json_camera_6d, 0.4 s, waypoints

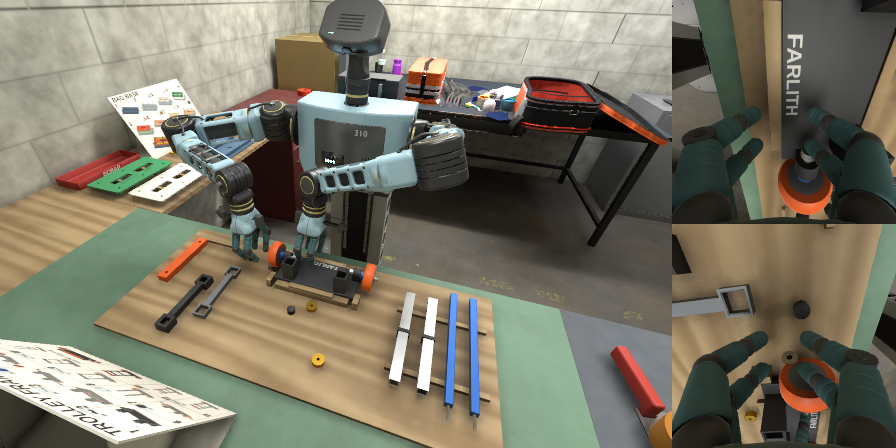R -225 76 889, 9 84 54, 38 -53 76, 30, tips 19 -23 131, 19 23 131, -19 23 131, -19 -23 131. L -73 81 902, -12 84 54, -31 48 -82, 44, tips 19 30 131, 19 -30 131, -19 -30 131, -19 30 131. Base. Camera 652, 3 -81 -58
{"right": {"position": [-0.225, 0.076, 0.889], "rotation": [-0.919, -0.144, 0.366, 0.384, -0.531, 0.755], "gripper": 0.030, "thumb": [0.019, -0.023, 0.131], "index": [0.019, 0.023, 0.131], "middle": [-0.019, 0.023, 0.131], "ring": [-0.019, -0.023, 0.131]}, "left": {"position": [-0.073, 0.081, 0.902], "rotation": [0.942, 0.265, -0.206, -0.314, 0.480, -0.819], "gripper": 0.044, "thumb": [0.019, 0.030, 0.131], "index": [0.019, -0.030, 0.131], "middle": [-0.019, -0.030, 0.131], "ring": [-0.019, 0.030, 0.131]}, "base": [0.000, 0.000, 0.000]}

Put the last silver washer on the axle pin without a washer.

{"right": {"position": [-0.224, 0.076, 0.889], "rotation": [-0.919, -0.144, 0.367, 0.384, -0.531, 0.755], "gripper": 0.030, "thumb": [0.019, -0.023, 0.131], "index": [0.019, 0.024, 0.131], "middle": [-0.019, 0.023, 0.131], "ring": [-0.019, -0.023, 0.131]}, "left": {"position": [-0.081, 0.079, 0.904], "rotation": [0.942, 0.266, -0.205, -0.314, 0.480, -0.819], "gripper": 0.044, "thumb": [0.019, 0.030, 0.131], "index": [0.019, -0.030, 0.132], "middle": [-0.019, -0.030, 0.132], "ring": [-0.019, 0.030, 0.132]}, "base": [0.000, 0.000, 0.000]}
